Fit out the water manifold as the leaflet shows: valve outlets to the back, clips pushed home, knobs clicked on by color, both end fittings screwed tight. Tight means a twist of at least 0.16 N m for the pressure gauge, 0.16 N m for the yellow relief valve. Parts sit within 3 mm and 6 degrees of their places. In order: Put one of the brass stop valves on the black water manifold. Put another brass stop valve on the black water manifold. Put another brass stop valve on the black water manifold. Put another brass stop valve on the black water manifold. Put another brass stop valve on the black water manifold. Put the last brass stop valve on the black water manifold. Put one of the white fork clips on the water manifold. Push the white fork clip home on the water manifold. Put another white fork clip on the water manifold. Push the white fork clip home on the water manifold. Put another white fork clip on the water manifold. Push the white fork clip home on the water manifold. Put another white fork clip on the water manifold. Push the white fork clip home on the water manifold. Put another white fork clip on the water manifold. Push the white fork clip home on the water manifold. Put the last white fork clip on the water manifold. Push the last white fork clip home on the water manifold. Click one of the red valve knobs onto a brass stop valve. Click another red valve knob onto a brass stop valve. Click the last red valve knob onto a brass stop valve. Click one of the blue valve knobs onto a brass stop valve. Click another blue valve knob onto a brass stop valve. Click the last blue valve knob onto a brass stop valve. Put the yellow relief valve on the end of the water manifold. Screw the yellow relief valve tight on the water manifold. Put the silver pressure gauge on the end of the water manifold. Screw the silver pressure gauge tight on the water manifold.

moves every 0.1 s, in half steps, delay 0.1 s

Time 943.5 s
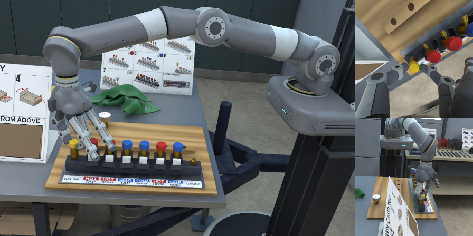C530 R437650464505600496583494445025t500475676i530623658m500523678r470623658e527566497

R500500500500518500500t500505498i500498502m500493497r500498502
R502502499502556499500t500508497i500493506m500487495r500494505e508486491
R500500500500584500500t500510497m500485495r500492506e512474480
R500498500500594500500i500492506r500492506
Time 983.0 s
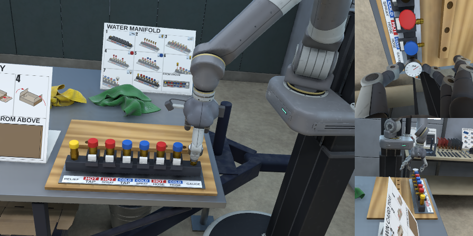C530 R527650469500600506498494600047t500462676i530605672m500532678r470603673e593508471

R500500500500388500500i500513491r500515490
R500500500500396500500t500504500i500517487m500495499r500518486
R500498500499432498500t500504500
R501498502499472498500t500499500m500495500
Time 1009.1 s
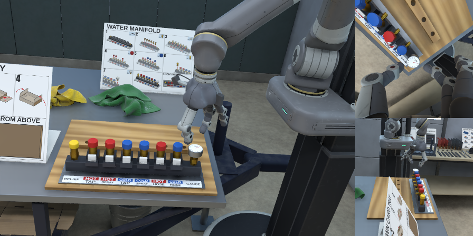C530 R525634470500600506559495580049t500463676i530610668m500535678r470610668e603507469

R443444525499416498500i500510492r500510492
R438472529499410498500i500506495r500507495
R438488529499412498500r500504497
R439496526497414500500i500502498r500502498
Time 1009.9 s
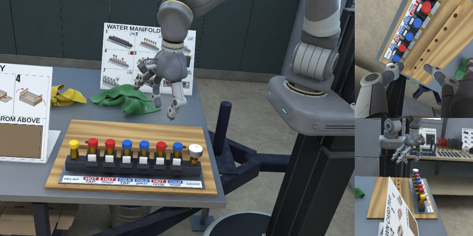C530 R499623481498600502438497578050t500462676i530624657m500536678r470624657e587503486

R443500525499414498500e450518517
R440498527499412498500
R442500526500414497500
R454500519500434497500
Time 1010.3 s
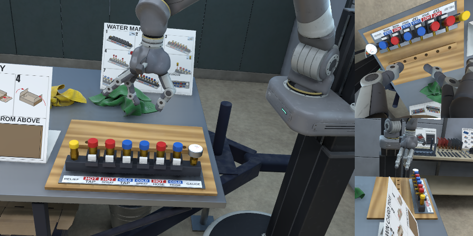C530 R486623486500600500403500523050t500462676i530625657m500536678r470624657e575507489

R472500512500458500500
R487498506498478501500
R497498502
hold
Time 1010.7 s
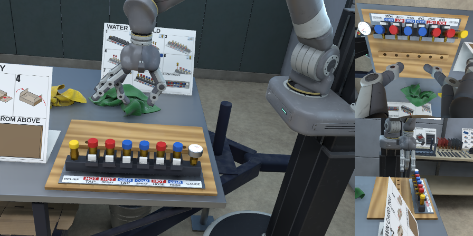C530 R481623489500600500400500494050t500462676i530625657m500536678r470624657e569510492

hold
hold
hold
hold
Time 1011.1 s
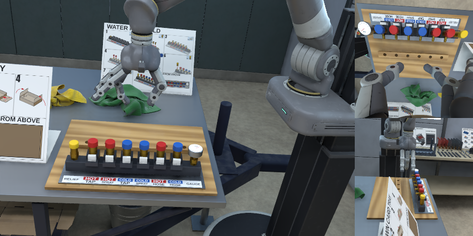C530 R481623489500600500400500494050t500462676i530625657m500536678r470624657e569509492

hold
hold
hold
hold
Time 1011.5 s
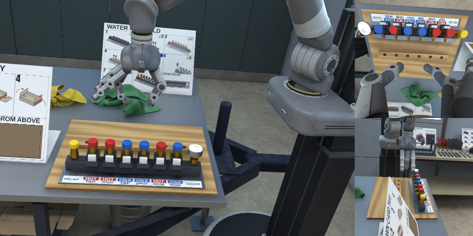C530 R481623489500600500400500494050t500462676i530625657m500536678r470624657e569509492

done
